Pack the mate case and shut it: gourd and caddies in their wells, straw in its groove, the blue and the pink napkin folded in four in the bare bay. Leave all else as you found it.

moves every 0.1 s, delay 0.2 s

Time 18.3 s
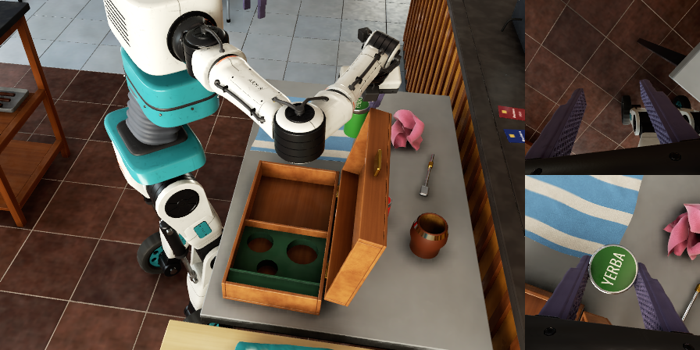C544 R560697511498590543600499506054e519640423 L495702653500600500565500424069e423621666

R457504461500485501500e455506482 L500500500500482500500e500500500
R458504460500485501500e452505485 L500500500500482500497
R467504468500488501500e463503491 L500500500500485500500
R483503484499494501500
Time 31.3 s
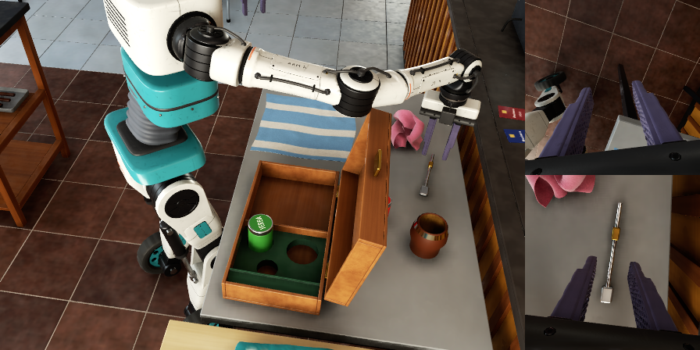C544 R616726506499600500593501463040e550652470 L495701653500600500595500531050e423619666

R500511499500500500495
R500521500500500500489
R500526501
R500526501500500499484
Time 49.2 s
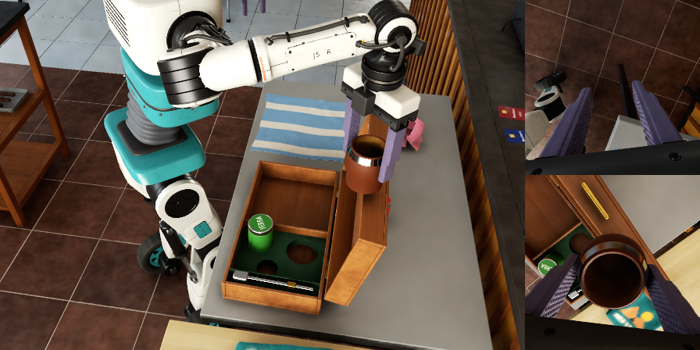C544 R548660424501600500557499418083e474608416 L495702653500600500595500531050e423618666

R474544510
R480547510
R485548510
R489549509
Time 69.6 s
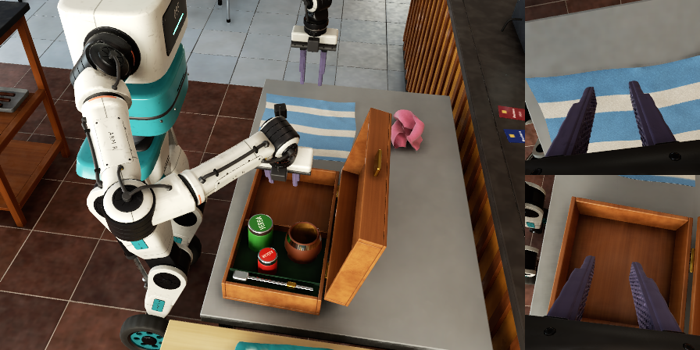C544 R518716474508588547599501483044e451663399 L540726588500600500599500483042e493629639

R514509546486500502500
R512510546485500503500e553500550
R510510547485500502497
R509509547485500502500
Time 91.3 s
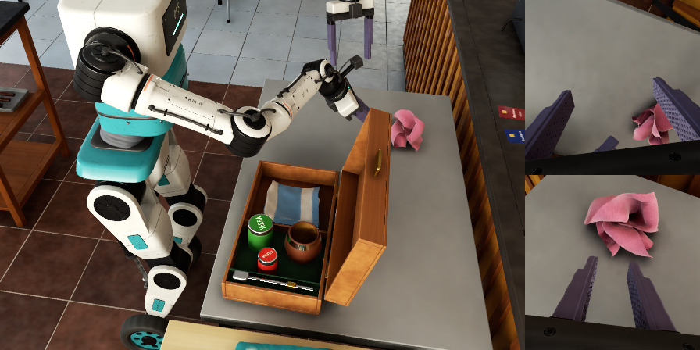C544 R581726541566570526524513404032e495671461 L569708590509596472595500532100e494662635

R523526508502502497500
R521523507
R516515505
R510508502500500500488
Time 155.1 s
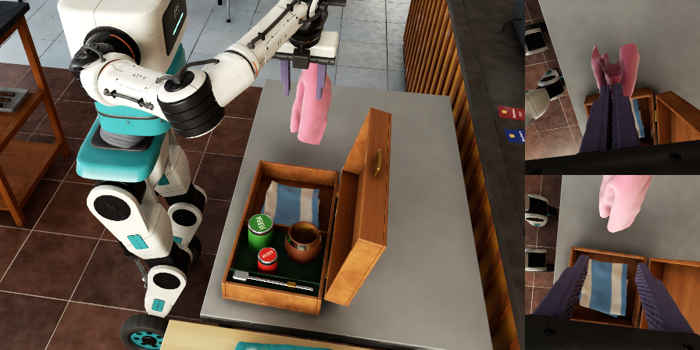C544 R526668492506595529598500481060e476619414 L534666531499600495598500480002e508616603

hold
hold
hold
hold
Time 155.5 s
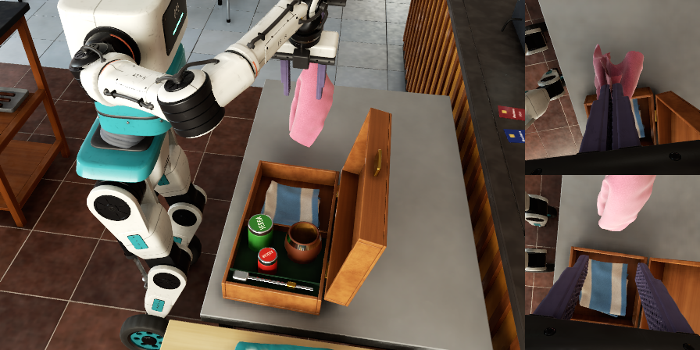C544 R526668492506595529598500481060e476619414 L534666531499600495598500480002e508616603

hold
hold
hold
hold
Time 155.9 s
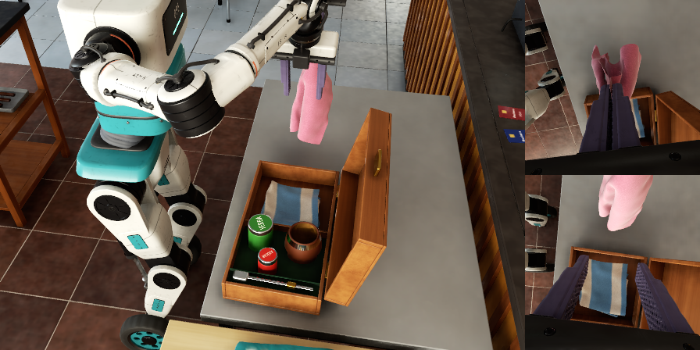C544 R526668492506595529598500481060e476619414 L534666531499600495598500480002e508616603

hold
hold
hold
hold
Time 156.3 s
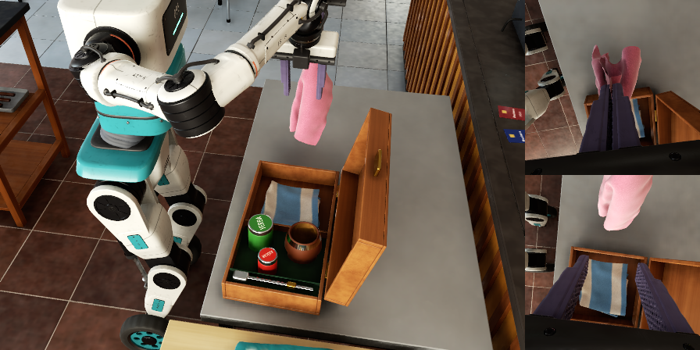C544 R526668492506595529598500481060e476619414 L534666531499600495598500480002e508616603

hold
hold
hold
hold
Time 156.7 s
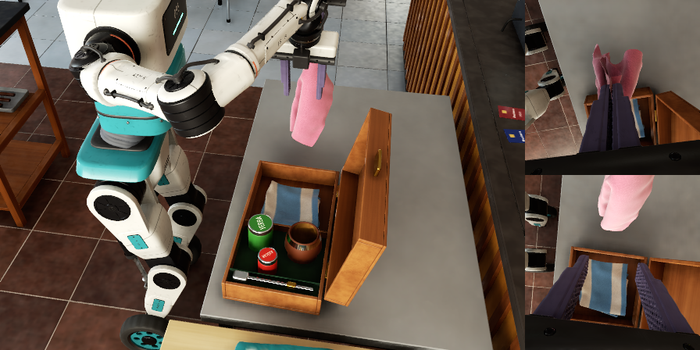C544 R526668492506595529598500481060e476619414 L534666531499600495598500480002e508616603

hold
hold
hold
R501508503499500500500 L502513509
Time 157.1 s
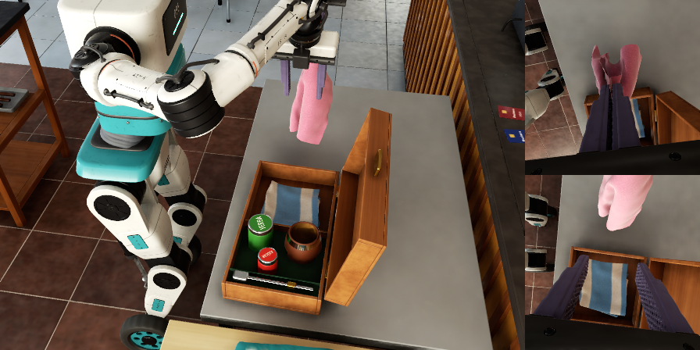C544 R526668492506595529598500481060e476619414 L534666531499600495598500480002e508616603

R501517507498500501500 L504527520
R502523511497500501500 L506535529499500501500
R503525515497500500500 L507537533
R502527518497500500500e513504513 L508537535499500501500
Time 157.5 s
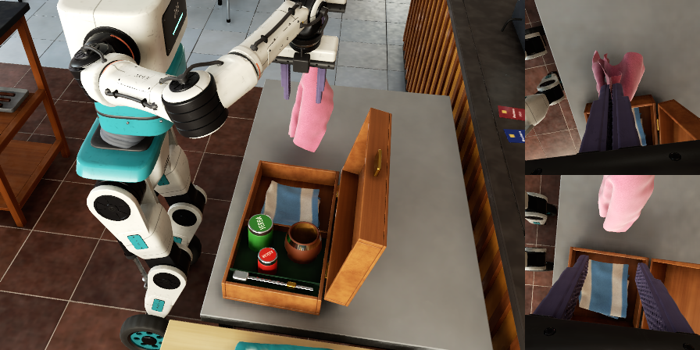C544 R526673494505596527598500481060e478620415 L535673537499600495598500480002e508620607

R502528520497500501500e515502517 L508535537498500501500
R503527522 L508533538497500500500
R503527524498501500500 L508533539497500500500
R502527524497501500500 L508532539498500501500
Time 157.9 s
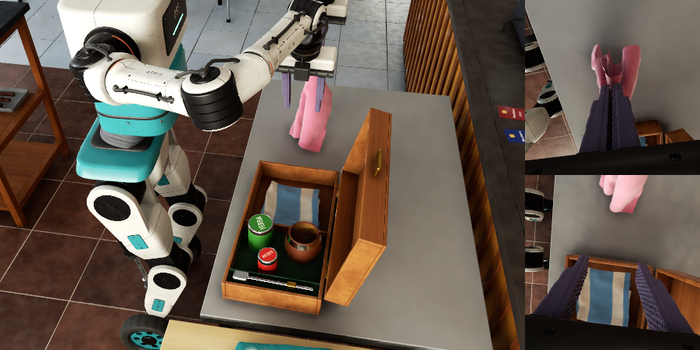C544 R527685502504597523598500481060e484622422 L538689553498600492598500480002e505629622

R503528525497500500500 L508531539498500501500
R504528526497500500500 L509531540498500500500
R504528526497500501503 L509531541498500500500
R504528527497500500500e515509531 L509529542497500501500
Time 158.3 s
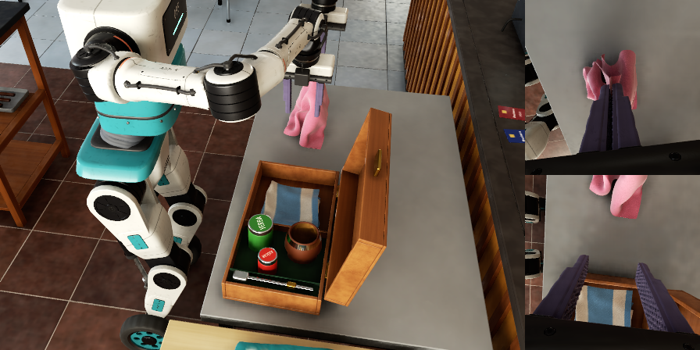C544 R529697513504598519598500480060e491625431 L542703570497599488598500480002e498637635

R504529527498500500510e513509531 L509526542497500501500
R504526525499500500500 L508521539496499500500
R504522521 L507516533496499500500
R503513512 L504509519
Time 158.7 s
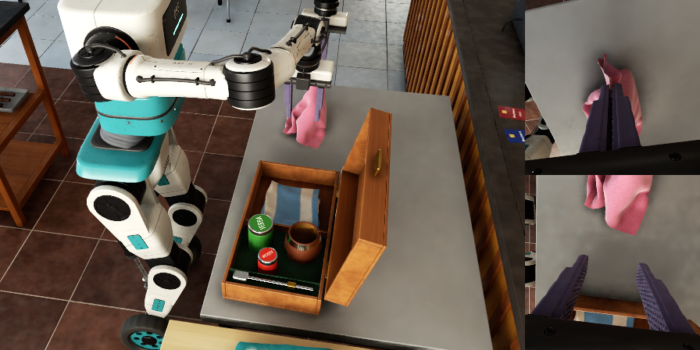C544 R530710525502599515598500480070e498630445 L545716588496599483598501480002e489643644

hold
hold
R500499500
hold
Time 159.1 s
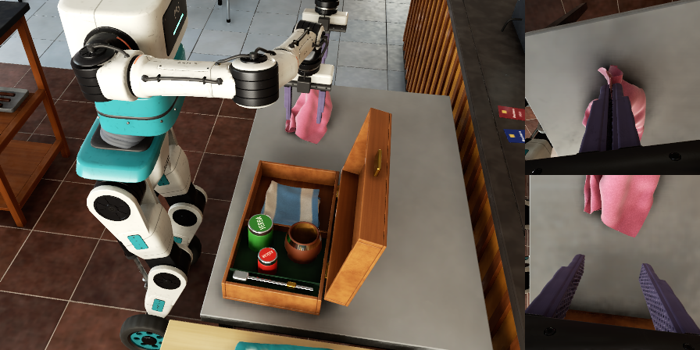C544 R531715529503599515598500480070e500634451 L547719595496598480598500481002e485645648

hold
hold
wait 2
R501512511498505501500
R501525522495511502496
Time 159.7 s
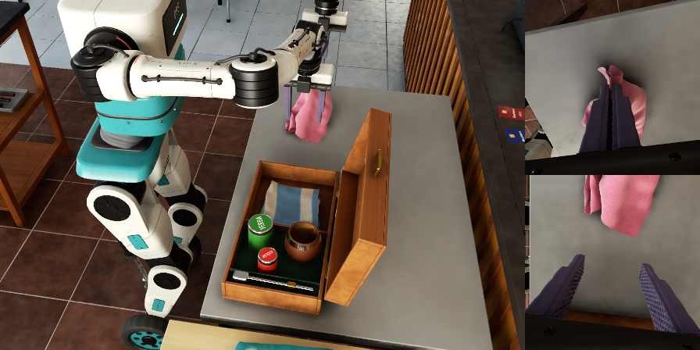C544 R531714529503599515598500480070e500633451 L547719595496598480598500481002e486645648

R501533529494514503500
R502534531494516503494
R501535530494516502500
R501533528494514502500e494521549
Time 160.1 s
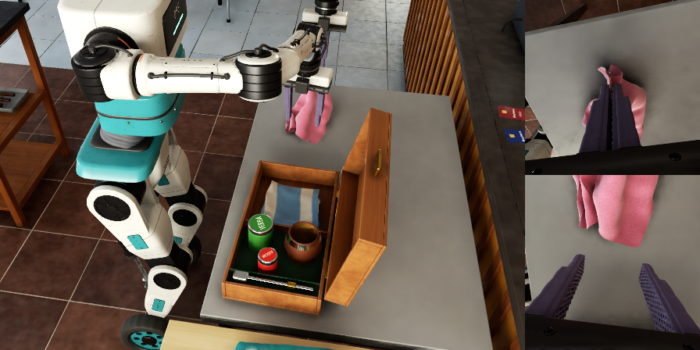C544 R531723537501600509594501467070e502638464 L547719595496598481598500481002e486645647

R501527518497509501500e495516534
R501520507 Le500498500
R501517500
R501516500500500499516
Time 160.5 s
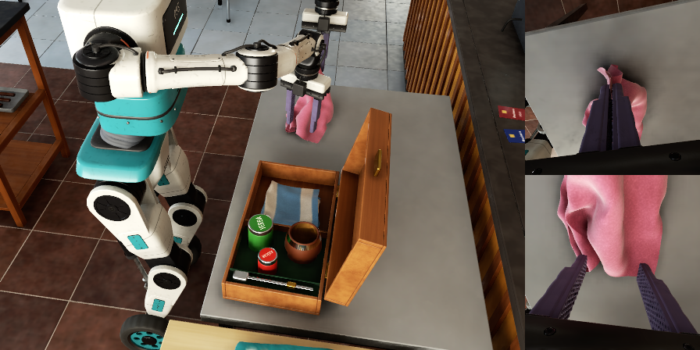C544 R531737548498600500586502449064e500648484 L547719595496598480598500481002e486645647

R500511500
R500504500500500499532
hold
R500504500500500500540
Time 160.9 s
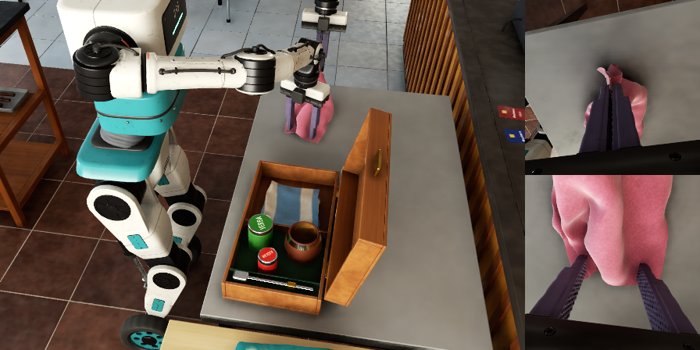C544 R532743549499600500586501449064e499651485 L546719595496598480598500481002e486644647

R499504500500500500523
R499504499500500500520
R500504499
hold
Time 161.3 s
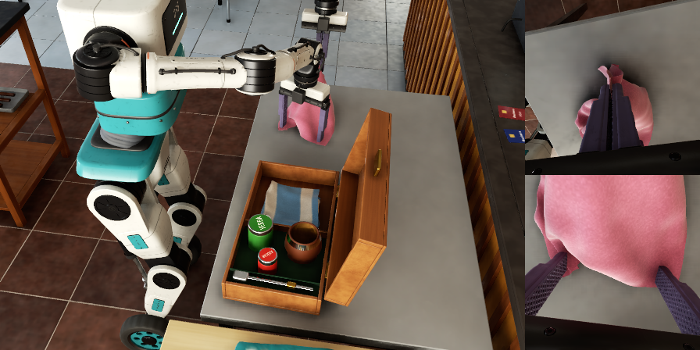C544 R532743549499600501586501448112e499651485 L546719595496598480598500481002e486645647

hold
R501502499
R500493499
R499480498500499500490
R498467495502499498477
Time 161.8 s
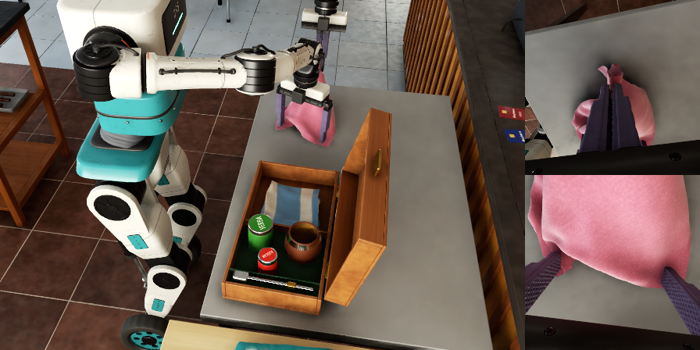C544 R532743549499600501586501449127e499651485 L546719595496598480598500481002e486645647

R497462491504500497460
R496464488505500496460
R496469489505500497480e501475469
R497482493e500485484
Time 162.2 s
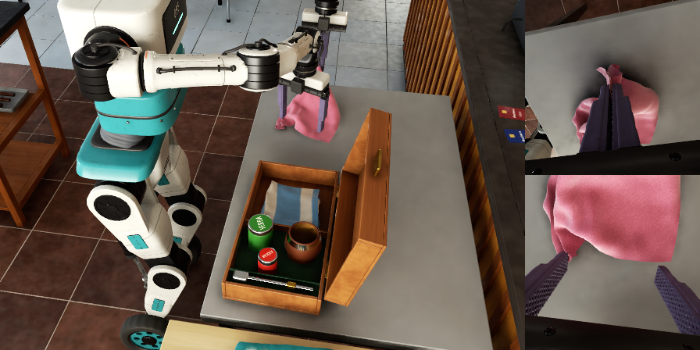C544 R531730546502600504586500449100e501643477 L547719595496598480598500481002e486645647

R499494498501500500500
hold
hold
R498513508497500502483
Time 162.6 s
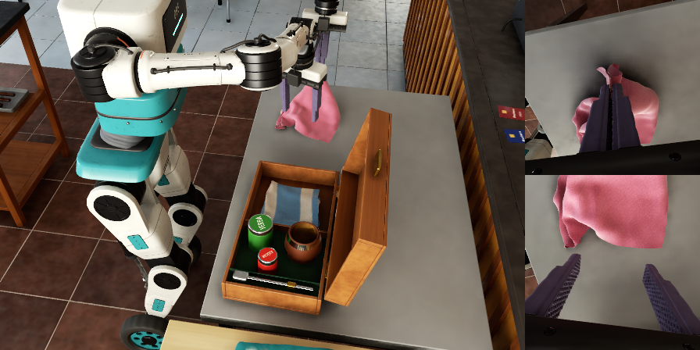C544 R530722543505599509586500449080e502636469 L547719595496598480598500481002e486645648

R496523516495499503500
R496518513e499522519 Le500499500
R499506504e499524500
Re499527495
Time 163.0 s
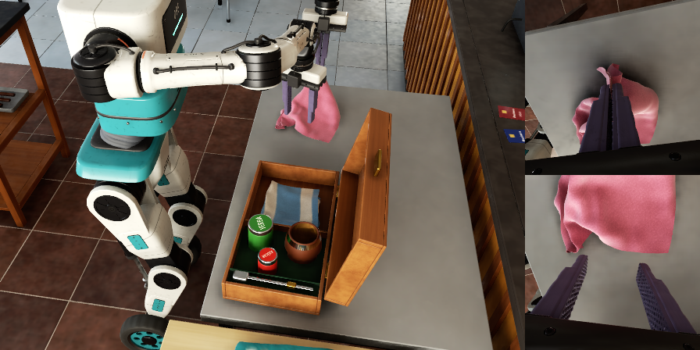C544 R529727547503600505586500450063e502640475 L547719595496598481598500481002e486645647

Re498526496
R500501500500500500481e497525498 L500501501
R499510506498500501500e494524509
R497525515496499502500
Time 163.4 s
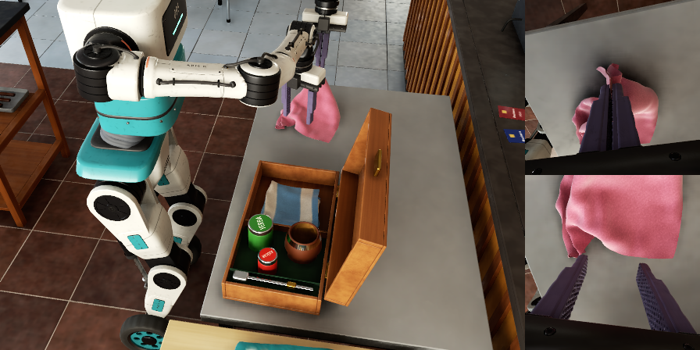C544 R529728548503600505586500450063e501651475 L547719595496598480598500481002e486645647

R497530518496499502500
R501525513
R503518507
R502514504
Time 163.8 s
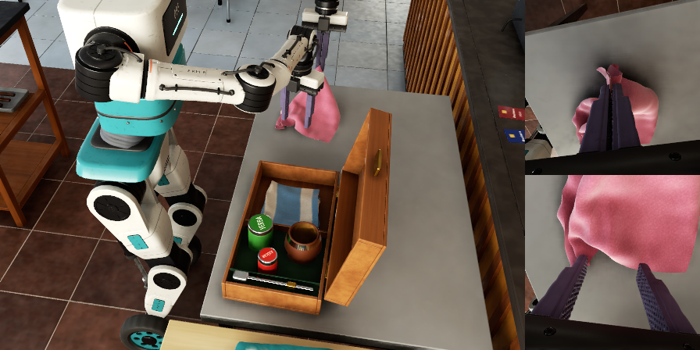C544 R528737552500600500587500450063e498660484 L547719595496598480598500481002e486644647

R502510502500500499509
R503504500500500500518
R503503498
R503503498500500500515
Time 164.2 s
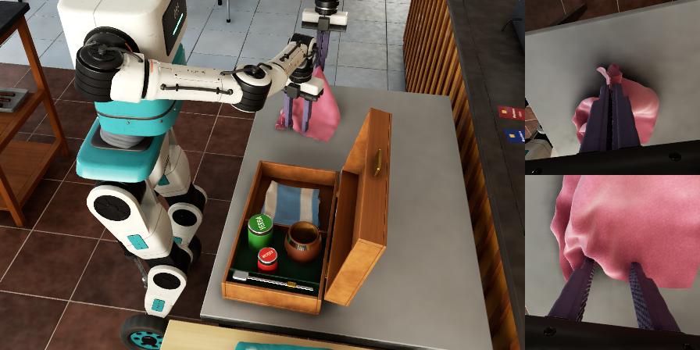C544 R529743555500600500587500450044e496662488 L547719595496598480598500481002e486644647

R503503498500500499500
R504503498500500499509
R504503497
R504503497
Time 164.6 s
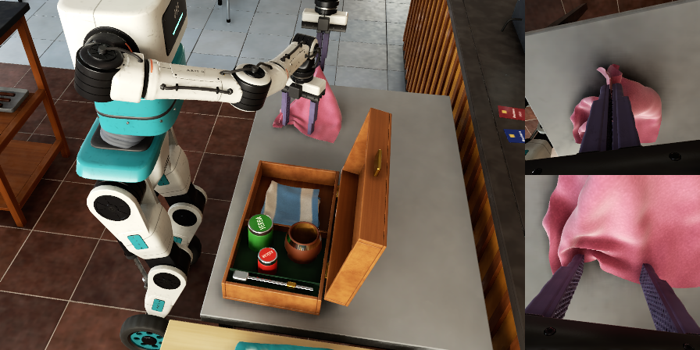C544 R530743554500600500587500451071e496662488 L547719595496598480598500481002e486644647

R504503497
R503503497
R502499498
R501492498500500500490
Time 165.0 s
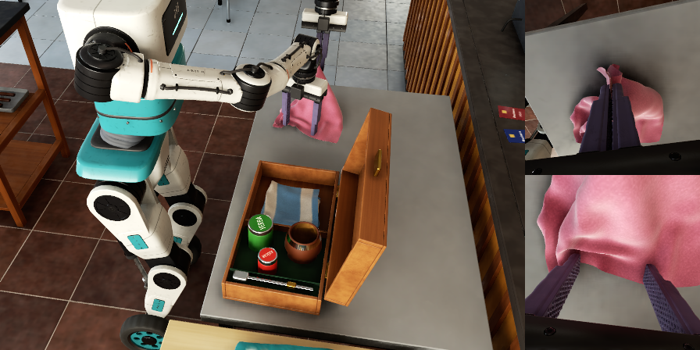C544 R531743554500600500587500451080e496662488 L547719595496598480598500481002e486644647

R499483499500500500500
R497475498500500499480
R496473496
R496474494e506485488
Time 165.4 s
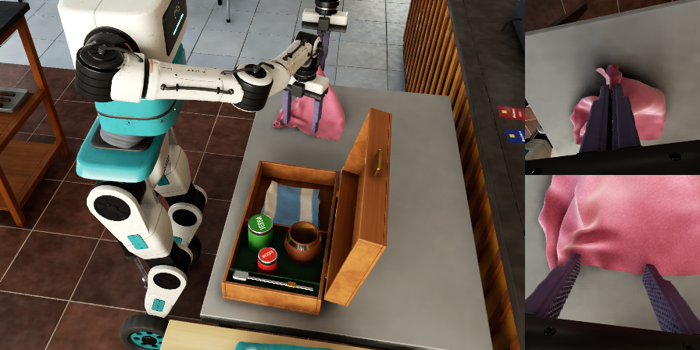C544 R531739553500600500587500451071e497661487 L547719595496598480598500481002e486644647

R496481496
R498491498
hold
hold
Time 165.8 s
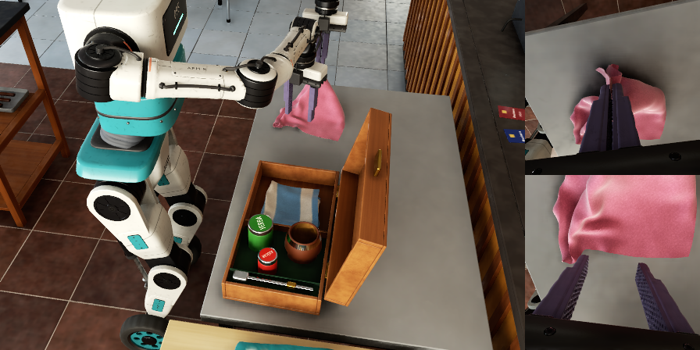C544 R530729551501600500587499451060e499655482 L547719595496598480598500481002e486645647

hold
hold
R501513506502501499490
R502525511503501498480
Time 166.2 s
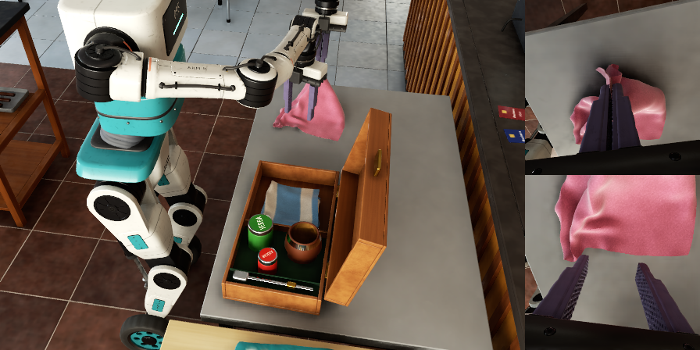C544 R529728551501600500587500451060e499655482 L547719595496598480598500481002e486645647

R502530513504500498500
R503528512504500498500
R502522506
R500513502501500499490
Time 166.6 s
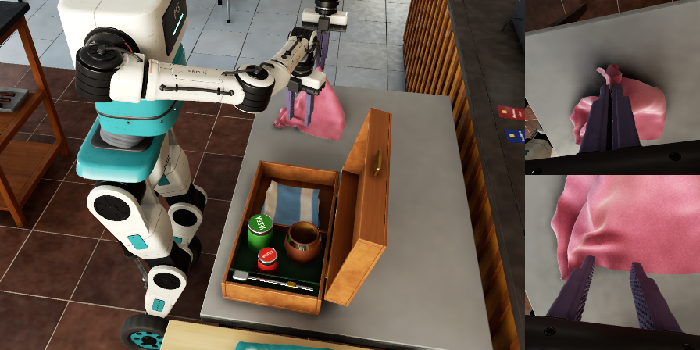C544 R530738556503600505587500450040e498660484 L547719595496598480598500481002e486645647

R500506501501501499500
R500503500501501500490
R500503500500500500500
R500503499500500500490
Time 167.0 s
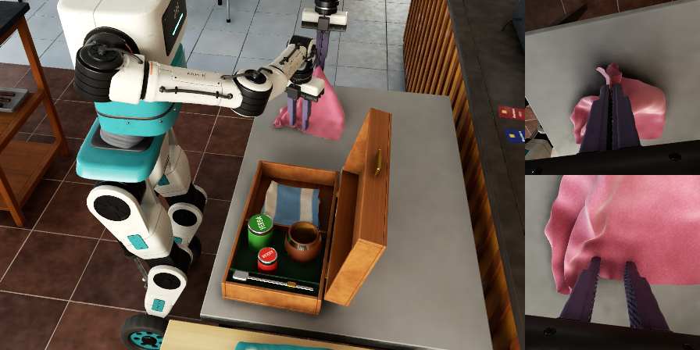C544 R530743557504600507586500449021e496663485 L547719595496598480598500481002e486644647

hold
R500503499500500500495
R500503499500500500495
R500503499500500500495
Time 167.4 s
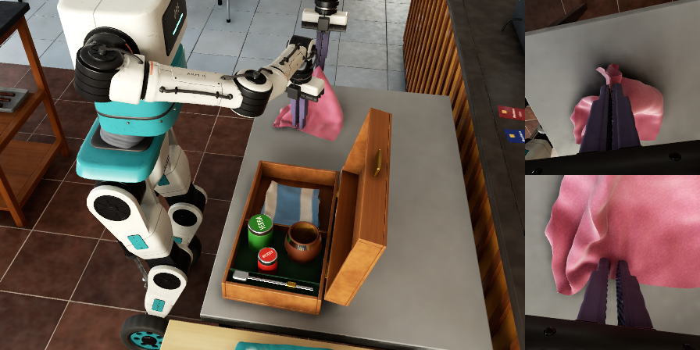C544 R530743557504600507586500449003e497664485 L547719595496598480598500481002e486645648

hold
hold
R498488493 L502493496
R497473486499499500500e508484481 L504487492500501500500
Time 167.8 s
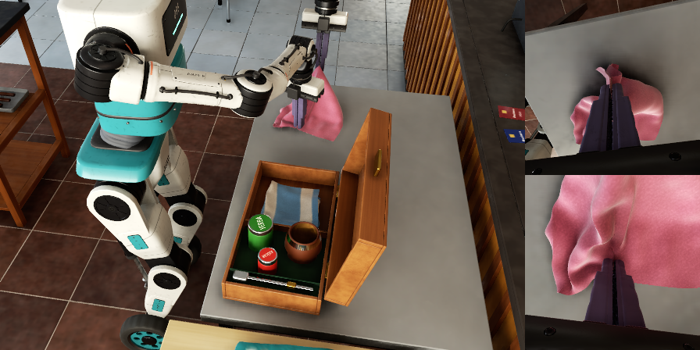C544 R530743557504600507586500449002e497664485 L547719595496598480598500481002e486645647

R503462478499495500500e509477474 L506485490502502499500
R508459472499492499500e508477471 L508486490503502498500
R512459469499491499500e506478470 L509487489503503497500
R513460468499490499500e504479472 L510487489503503497500
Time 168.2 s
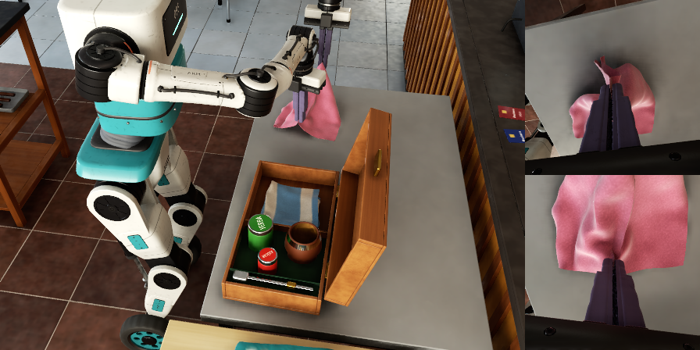C544 R531730550505600506589499454002e499658477 L549714592497598482598499479002e488643646

R515462468499490499500e502478473 L512487488504503497500
R518464468499490498500 L515488486503503497500
R524470467498492497500 L520490482503501496500
R532478466497493496500 L526491479502498494500
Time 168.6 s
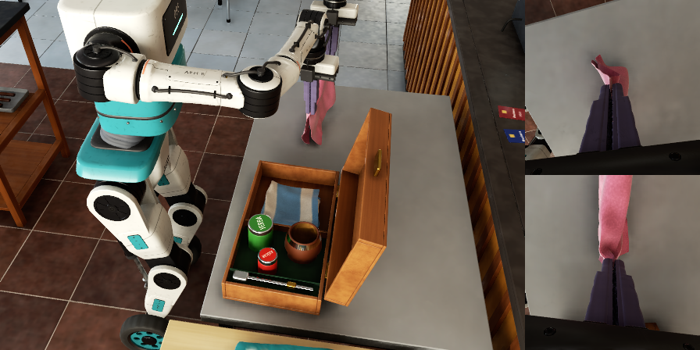C544 R537713536507600507594496467002e502648464 L554708587501599487597496474002e492641641

R538486466497495495500 L531492476501497493500
R541492467497496494500 L534494475501496492500
R538496471497496494500 L532496477501496493500
R533497476497497494500 L527497481501497494500
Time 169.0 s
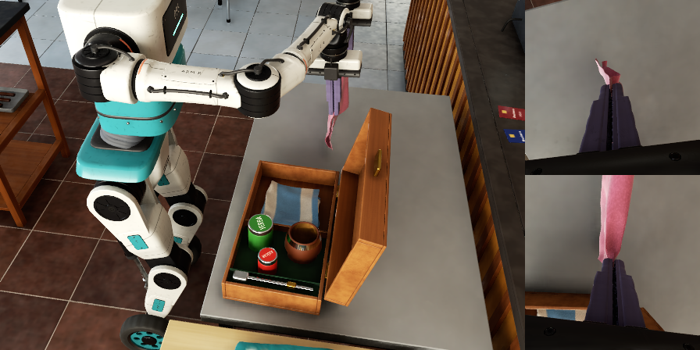C544 R552704521512599504597489477002e501642457 L566704577509599490597489477002e500639632

R519498486 L516498489500498496500
R506499495
hold
R500500500
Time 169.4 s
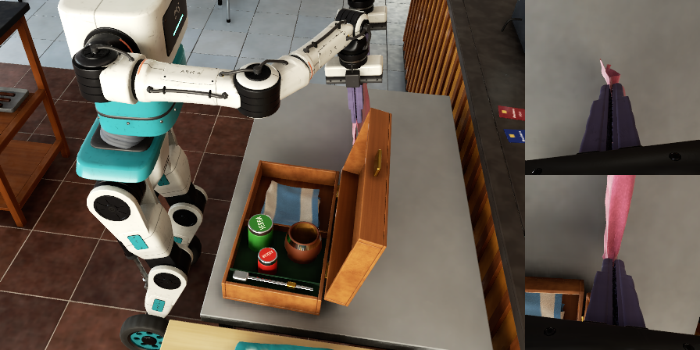C544 R563703513518598502597483480002e501641456 L575703570516598492597482481002e505638623

hold
hold
hold
hold
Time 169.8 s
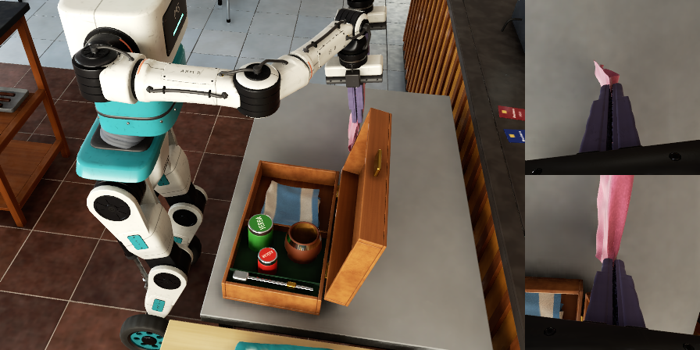C544 R564703513519598502596482480002e501641456 L575703570516598491596482481002e505638623

hold
hold
hold
hold
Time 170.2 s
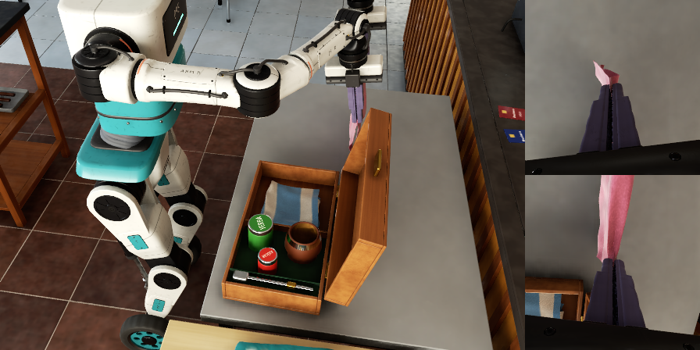C544 R563703513518598502596482480002e501641456 L575703570516598491596482481002e505638623

hold
hold
hold
hold
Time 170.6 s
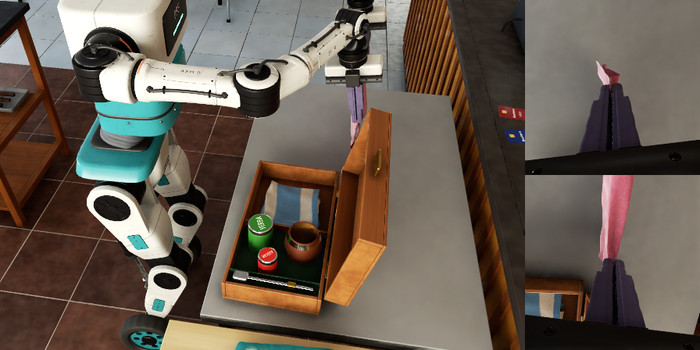C544 R563703513518598502596482480002e501641456 L575703571516598491596482481002e505638623

hold
hold
hold
hold
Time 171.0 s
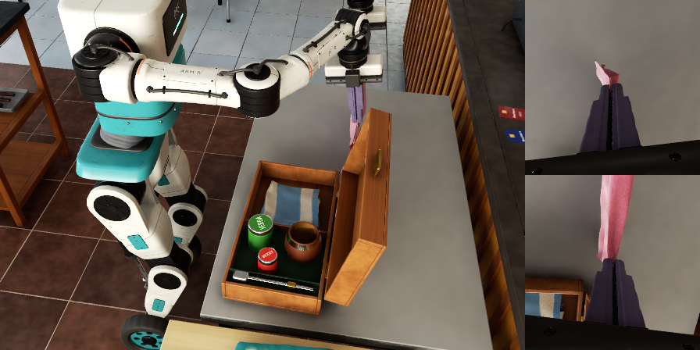C544 R563703513518598502596482480002e501641456 L575703571516598491596482481002e505638623

hold
hold
hold
hold
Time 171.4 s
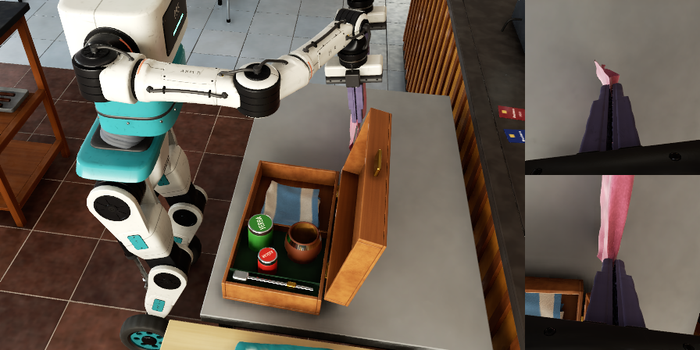C544 R563703513518598502596482480002e501641456 L575703571516598491596482481002e505638623

hold
hold
R510503495499500499500 L511503498500500499500
R521506490 L522506495
R526508488499500499500 L527507494500500499500
